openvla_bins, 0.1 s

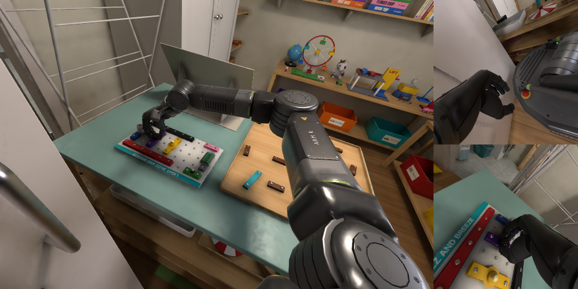R -227 -34 669, -15 73 67, -90 -39 22, 18, tips 13 29 123, 25 60 125, 3 63 125, -10 43 56, -22 42 51. L -248 789 289, -5 63 77, 19 76 -62, 31, tips 15 -23 124, 21 -70 126, 4 -70 125, -12 -71 122, -28 -73 109. Base. Head -45 34. Camera 1245, 14 -74 -66

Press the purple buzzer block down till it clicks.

128 128 128 128 128 128 4 128 128 128 128 127 127 128 128 128 128 128 128 128 128 128 128 128 128 128 128 128 82 128 128 128 128 128 128 128 128 128 128 128 128 128 128 128 128 128 128 128 128
